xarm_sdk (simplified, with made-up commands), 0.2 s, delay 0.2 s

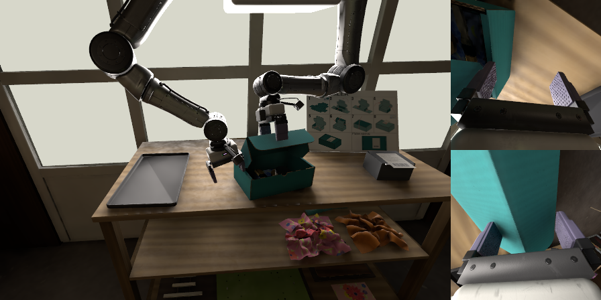R -84 13 197, -37 -7 -93, -91 -18 37, 94. L -93 170 83, 4 -21 -98, -19 96 -22, 94. Base. Camera -750 259 480, 90 -11 -43, -13 -99 -2
right.set_servo_cartesian([-84.2, 12.5, 197.5, 158.0, 0.2, -79.0])
right.set_gripper_position(849)
left.set_servo_cartesian([-93.3, 170.2, 82.6, -167.4, -0.1, -168.6])
left.set_gripper_position(849)
base.move(0.0, 0.0, 0.0)

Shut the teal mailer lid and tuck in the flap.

right.set_servo_cartesian([-88.2, 10.5, 178.3, 168.7, -0.3, -79.1])
right.set_gripper_position(596)
left.set_servo_cartesian([-94.4, 168.8, 76.8, -169.1, 0.1, -168.9])
left.set_gripper_position(850)
base.move(0.0, 0.1, 0.0)
